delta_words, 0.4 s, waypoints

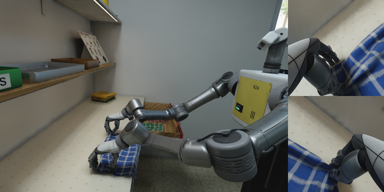R -179 487 888, -21 98 1, -98 -21 4, 0, tips 16 36 134, 25 51 135, 7 54 137, -12 52 131. L -144 492 602, -13 99 1, 99 13 -6, 55, tips 13 -15 134, 25 -86 135, 7 -85 135, -12 -86 131. Base. Camera 1313, 2 26 97, 100 -7 0

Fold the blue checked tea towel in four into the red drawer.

R down 1 tipaway 0t501512496i498494497m499493497r500500500 L down 6 tipright 6 open 7t499508500i500500500r500499500 B500500500
